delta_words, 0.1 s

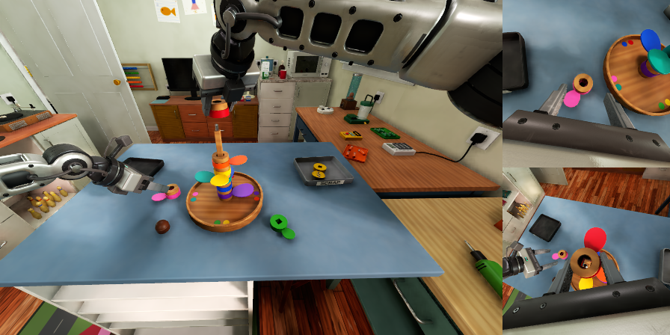R -78 118 403, -34 77 55, 85 0 53, 49. L -295 349 391, 35 77 54, 84 0 -54, 69. Base. Head 8 36. Camera 430, 0 59 81, 100 0 0

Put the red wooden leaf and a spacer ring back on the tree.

R left 8 down 9 near 2 tipaway 0 close 6 L left 2 down 16 away 7 ccw 1
